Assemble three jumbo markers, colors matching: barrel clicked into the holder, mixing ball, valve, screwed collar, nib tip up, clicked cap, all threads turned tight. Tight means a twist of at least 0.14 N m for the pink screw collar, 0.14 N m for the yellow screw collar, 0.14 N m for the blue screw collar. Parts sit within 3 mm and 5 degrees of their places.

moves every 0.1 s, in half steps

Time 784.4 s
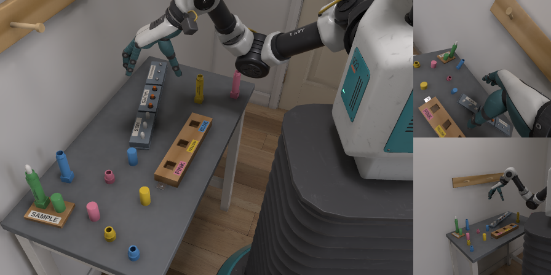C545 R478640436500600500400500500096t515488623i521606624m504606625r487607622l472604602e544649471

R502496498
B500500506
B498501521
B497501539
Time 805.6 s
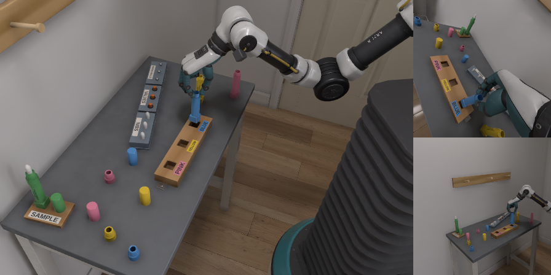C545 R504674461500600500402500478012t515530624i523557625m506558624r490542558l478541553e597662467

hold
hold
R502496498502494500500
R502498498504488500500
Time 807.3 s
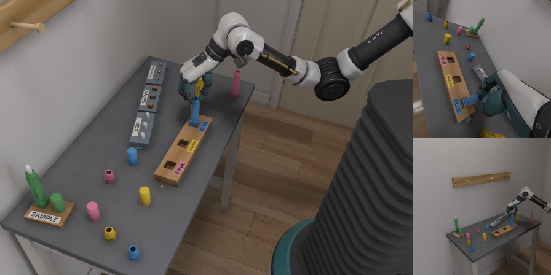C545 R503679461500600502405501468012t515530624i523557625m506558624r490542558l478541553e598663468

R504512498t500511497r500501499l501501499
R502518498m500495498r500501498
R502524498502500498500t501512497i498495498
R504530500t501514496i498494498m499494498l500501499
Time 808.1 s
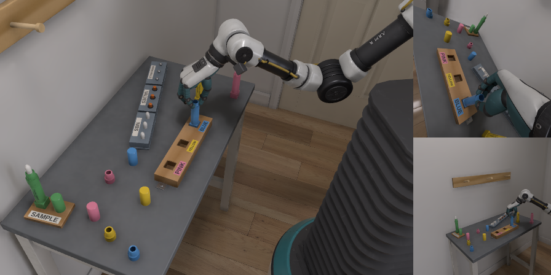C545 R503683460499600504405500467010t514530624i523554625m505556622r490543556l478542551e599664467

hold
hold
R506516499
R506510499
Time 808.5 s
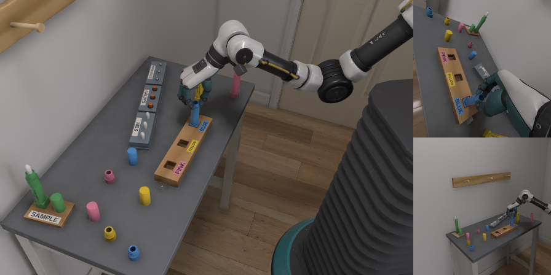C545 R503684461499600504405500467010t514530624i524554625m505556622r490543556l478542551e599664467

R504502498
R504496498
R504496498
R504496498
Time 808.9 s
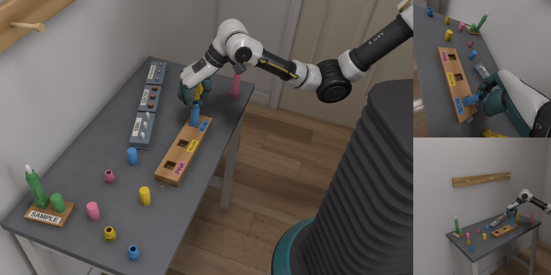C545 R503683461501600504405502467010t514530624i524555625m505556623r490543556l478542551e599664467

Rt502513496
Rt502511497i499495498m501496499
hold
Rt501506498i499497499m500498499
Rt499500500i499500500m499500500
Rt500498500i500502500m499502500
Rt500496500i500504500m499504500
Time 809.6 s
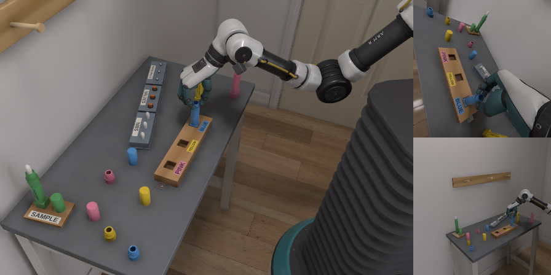C545 R503683461501600504405502468014t514528624i524557625m505558624r490543556l478542551e599664467

Rt501491500i501515500m500512501r500499502l500499501
Rt501490500i500517500m501518501r500499504l501498505
Rt501494500i500513500m501514501l500499503
Rt500498500m501506501r500499506l501498505
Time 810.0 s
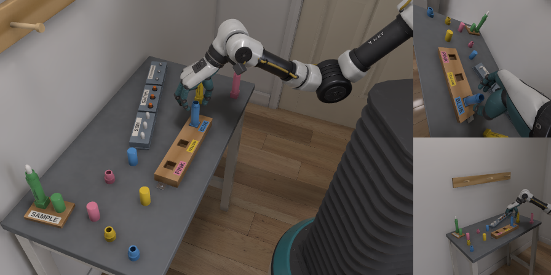C545 R504683460501600504405502468040t515519624i524573625m506575625r490542560l478541555e599664467

Rr500499505l500499504
Rr500499505
R502488500m500499500r500500502
R502476500r500500501l501500501
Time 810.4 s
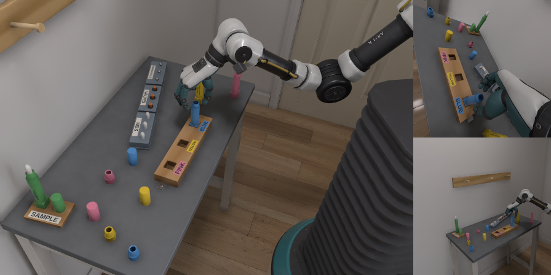C545 R504682461501600504405502468040t515519624i524574625m506574625r490541565l478539558e599664467

R502464502r500500501
R503458508500496502500
R505460528500492500500l500500501
R507466552500486500500
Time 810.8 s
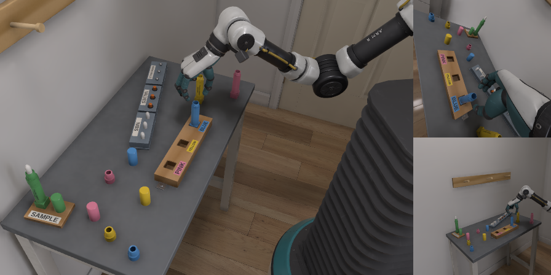C545 R504675464501600504407502464039t515519624i524574625m506574625r490541566l479539559e597662470

R509478577498484500500
R511488595496480500500
R511496599496480500500
R511500593496480500500
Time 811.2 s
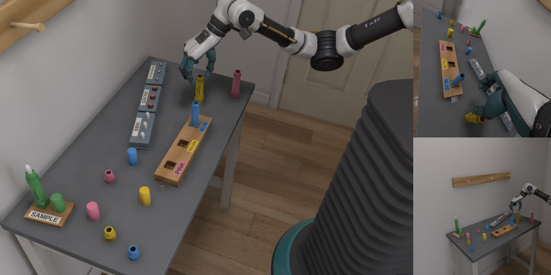C545 R506674483500600502412501452039t515519624i524574625m506574625r490541566l479539560e599655493

R511504577498482500500
R508506566498486500500
R506508546498490500500
R504510526498494500500
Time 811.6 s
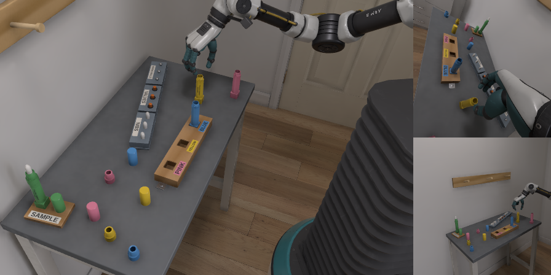C545 R507676495500600500417500444039t515519624i524574625m506574625r490541566l479539560e602648506

R503508510500496500500
hold
hold
hold
R502498500500500502500
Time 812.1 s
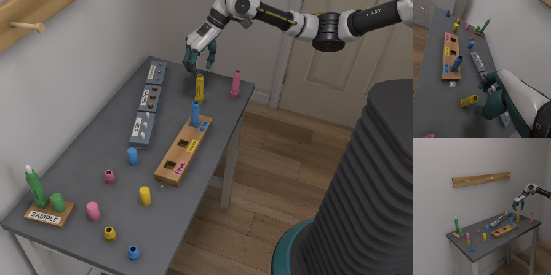C545 R507677496500600500418500443039t515519624i524574625m506574625r490541566l479539560e603648507

R502502500
R502508500
R502516498
R502522498
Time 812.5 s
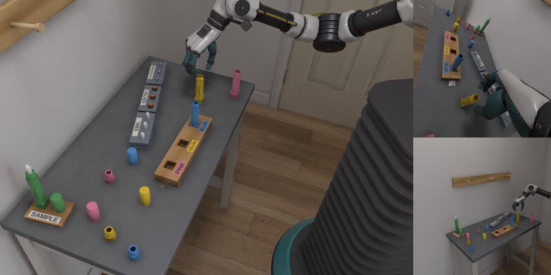C545 R507679496499600500418500443039t515519624i524574625m506574625r490541566l479539560e603649506

R502526500
R502522500
R502516500
R502506498
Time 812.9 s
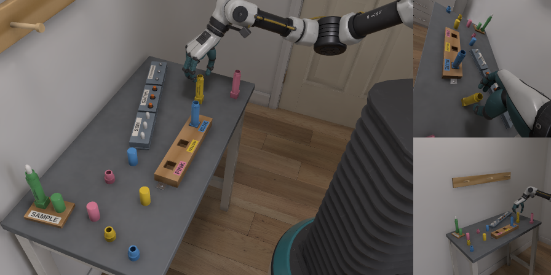C545 R507684496500600500418500443039t515519624i524574625m506574625r490541566l479539560e604650505

hold
hold
Rt500505500i500495500m500495500
hold
Rt500505500m500495500
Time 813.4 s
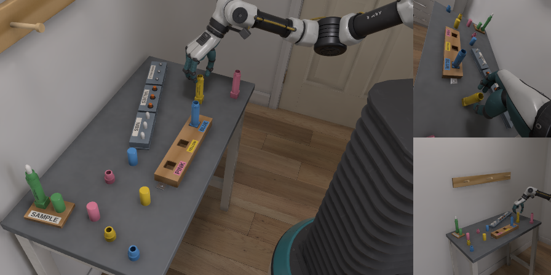C545 R507685496499600500418500443032t515523624i524570625m506570625r490541566l479539560e604650505

Rt500505500i500495500m500495500
Rt500504500m500495500
Rt500504500i500495500m500495500
Rt500505500i500495500m500495500
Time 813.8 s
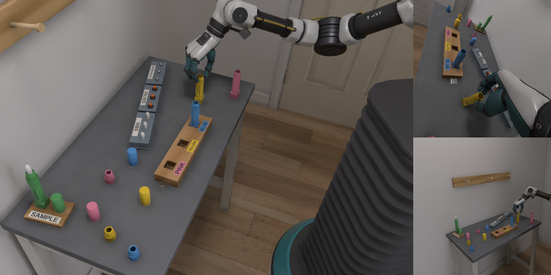C545 R507685496500600500418500443022t515528625i524565625m506564625r490541566l479539560e604650505

Rt500505500i500495500m500495500
Rt500504500i500495500m500495500
Rt500505500i500495500m500495500
Rt500500499i500495500m500500499
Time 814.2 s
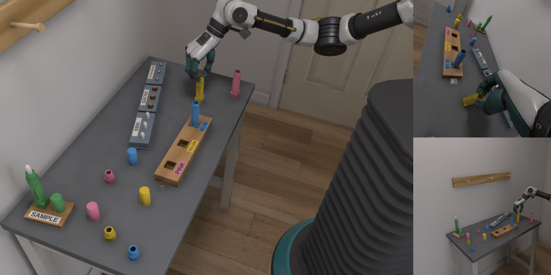C545 R507685496499600500418500443014t515531625i524560626m506560626r490541566l479539560e604650505

Rt500503499i499499500m500498499
Rt500508498i499498499m500496498r500500498l500500499
Rt501509498r500500497l500500497
R502494498
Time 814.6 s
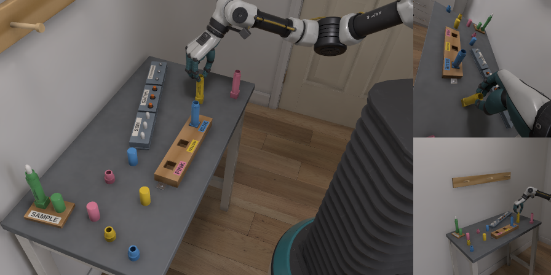C545 R507685496499600500418500443012t515532624i524559626m506559625r490541565l479539559e604650505

R500484496t501507498i499497499r500500497l501500497
R495472492r500500497l501501498
R478462482500502500500l501501498
R461462467t501506499r500500497l500501498
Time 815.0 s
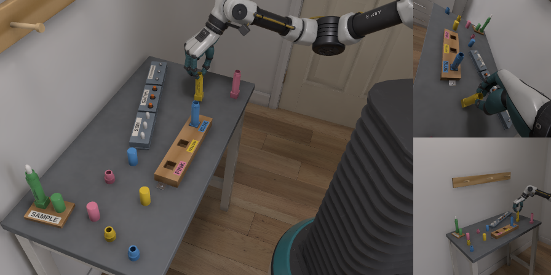C545 R505681495500600500418500443012t515533624i524560626m506559625r490540561l479540555e601650503

R443466447500504500500
R434474432500504500500
R434478418500504500500t500507498r499501499l500500499
R443480409500504500500t500508498i500496499m500496499
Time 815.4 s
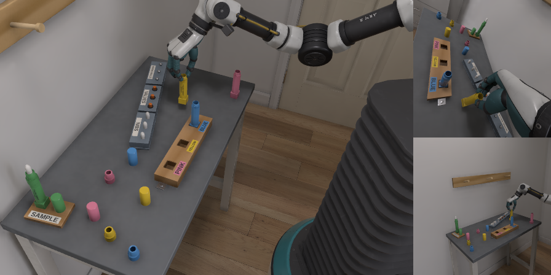C545 R492676483500600500416500446012t515532625i524560626m506559625r490541559l479541554e587648487

R463482401t500509497m500495498r500501499l500501498
R482484395500504502500t501507498r500501498
R502486393500504502500t501506498m500496498r500501499
R516486394500504502500
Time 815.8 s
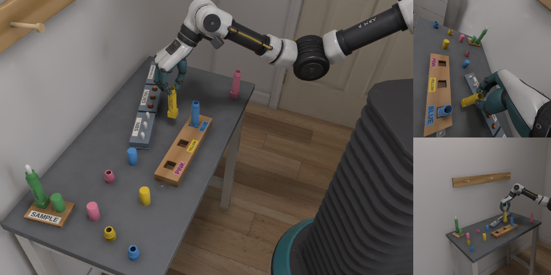C545 R486674465500600500415500447012t515533624i524559626m507559625r490542558l478541552e582649470

R529488403500504500500i499497499l500499501
R536492414500504500500r500500501
R538496432t500508498
R533500447500502500500r500501500
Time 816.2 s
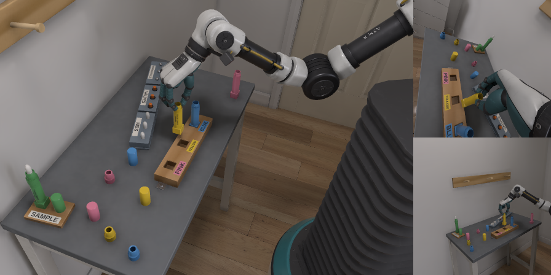C545 R493672445499600500413499450012t515532624i524559626m507559625r490542558l478541553e586654457

R523504466t501509498i499496499r500501499l501501499
R514506481m499495498r500501498
R507504491
Ri499496498l500500499
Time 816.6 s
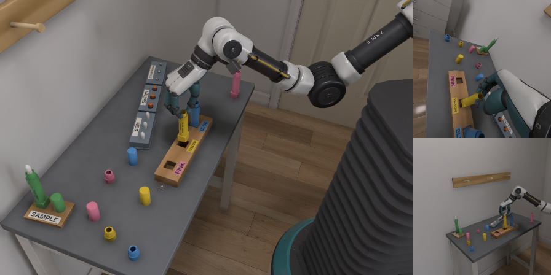C545 R496674440500600500413499450011t515533624i524559626m506559625r490543557l479542552e589657453

Rt500507498m500496498
Rt500506499i500497499m500497499l500500501
Rt500506498r500499501
R502496498502502500500
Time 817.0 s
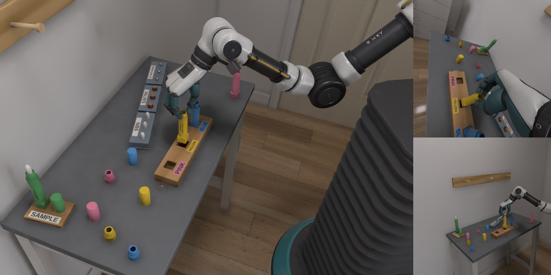C545 R496674440500600500413499450012t515532625i524559625m506559625r490543557l478541552e589657453

R504498498502504502500i499497499
R504502498502504502500
R504508498
R502512498
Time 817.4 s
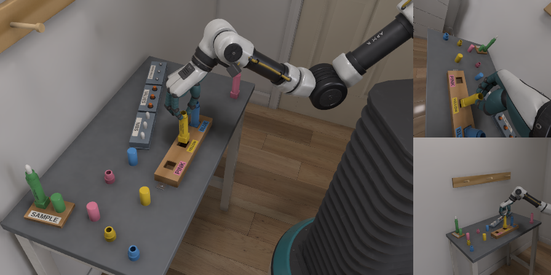C545 R496675440499600501412499452012t515532624i524559625m506559625r490542558l478541552e589657452

R504518498
R504516498
R502512498
R502506498
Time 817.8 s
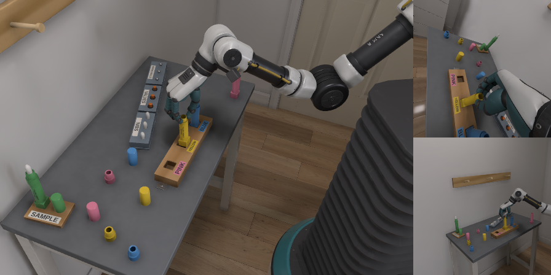C545 R496678440499600501412499452012t515532624i524559625m506559625r490542558l478541552e590658452

Rt501507498m500496498
Rt501508498i499497499
Rt501509498i499496499r500501499l500500499
hold
R504502498
R504492498m500496499r499500499
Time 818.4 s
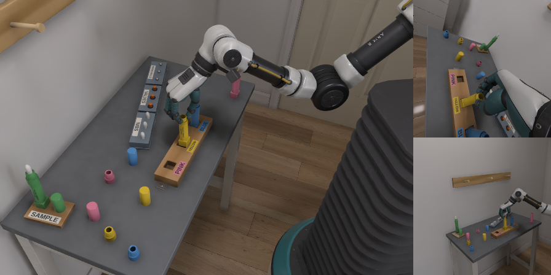C545 R496678440499600501412499452011t515532624i523559625m506558625r490543557l478541552e590658452

R504482498
R504476498
R502476498t501506499i500497499m500496499
R502484500r500500501
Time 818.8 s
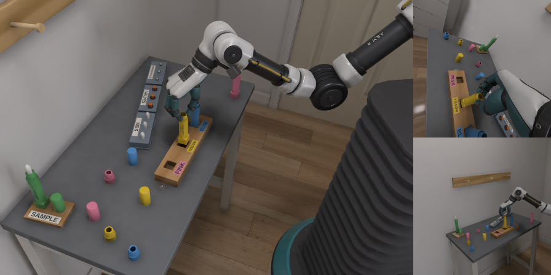C545 R496675440499600501412499452012t515532624i524559625m506559625r489543556l478541551e590657452

Rl501500501
Rr500500502
R502496498
hold
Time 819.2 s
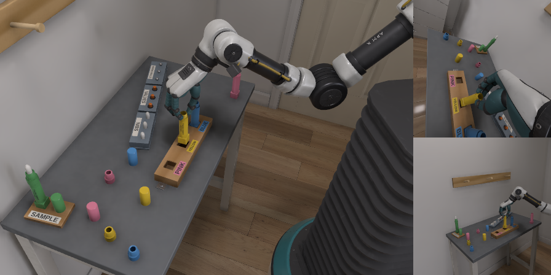C545 R496675440499600501412500452012t515532625i524559625m506558626r490542558l478541552e589657452

R504498496502504502500
R504498496506506503500
R504502496506506503500
R502504498504504502500
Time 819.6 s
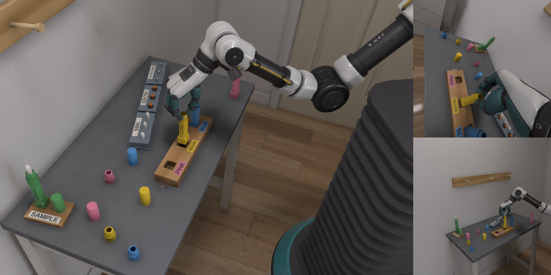C545 R496675440498600504411499455012t515532625i524559625m506558626r490543558l478541553e590658450

R502510498
R500512500
R502512500
R502508500
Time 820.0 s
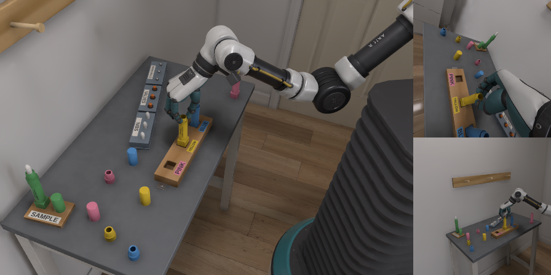C545 R496678440498600504410500456012t515532625i524559625m506558626r490543558l478541553e591658449

R502504498
hold
hold
hold
R504502498t501511497i499496499m499495497
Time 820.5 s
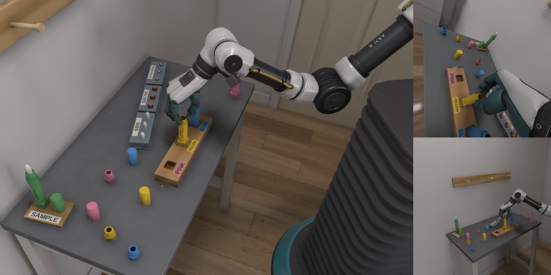C545 R496679440498600504410500456012t515532625i524559625m506558626r490543558l478541553e591659449

R504510498500500502500t501513496i499495498m499494497r500500499
R504516498t501514496i499494498m500493497r500500498l500500499
R504522500t501514496
R506530499t502516495i499493498m500492497
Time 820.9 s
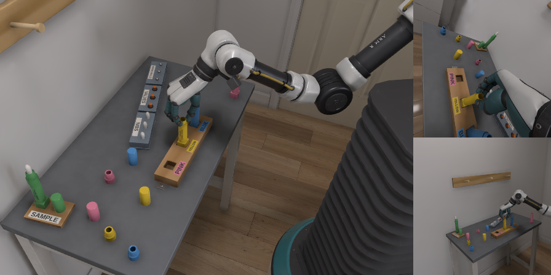C545 R496681440496600504410498456011t515533625i524558625m506558625r490542557l478541552e592659450

R506534501500500500500t502517494m499491496r500501499l500500499
R506530501t502518494i498492498
R508534501i498493498
R508536501t502519494i498493497m500493498
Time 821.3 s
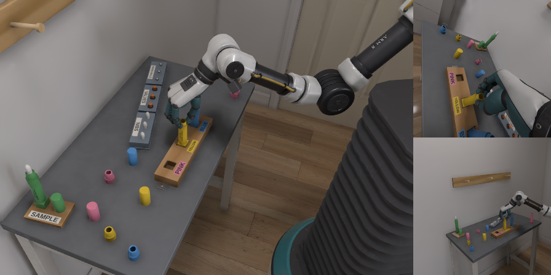C545 R496683440494600504410496456010t515532624i524557625m506557623r490543556l478541551e594660450

R506538501
R504532500502500496500
R506530499
R506524499
